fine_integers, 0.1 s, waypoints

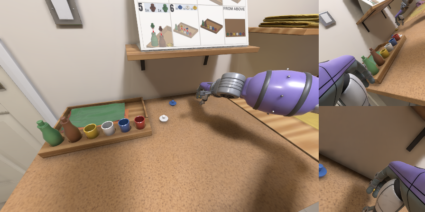R 621 -373 55, 29 -8 -95, 91 -27 30, 26, tips 15 26 124, 24 67 125, 6 68 125, -10 40 66. L 414 389 98, 24 -24 -94, -66 67 -34, 51, tips 15 -14 124, 21 -80 125, 4 -80 125, -13 -81 122. Base. Head -17 36. Camera 214 -26 370, 77 -24 -59, -29 -96 0
62099,-37273,5533,23059,17302,2708,2609,1513,2629,12445,2358,6711,12541,626,6765,12546,-985,4038,6594,41418,38923,9770,-11290,27427,-4852,5128,1465,-1385,12425,2128,-7998,12541,379,-8028,12533,-1260,-8054,12164,0,0,0,-2977,6283

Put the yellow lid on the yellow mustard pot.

68935,-42568,4790,23052,17188,2758,2674,1502,2633,12448,2360,6706,12543,623,6814,12571,-987,4037,6603,41473,38863,9767,-11492,27402,-4811,5020,1482,-1389,12425,2122,-7850,12544,386,-7859,12529,-1255,-7904,12169,34,-21,6,-2887,6303
